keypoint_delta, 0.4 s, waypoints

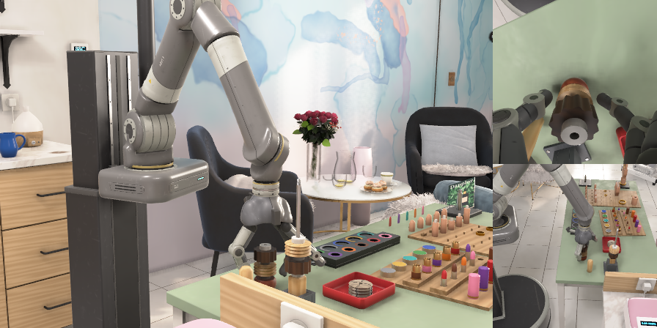R 43 457 1253, 0 100 0, 93 0 36, 69, tips 0 -47 176, 30 125 157, 0 45 178, -30 125 157. Base. Camera 501, 0 17 99, 100 0 0

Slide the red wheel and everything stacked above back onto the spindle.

R500519501496499496504499500t500500500i500500501m500500500r500500500 B500500500
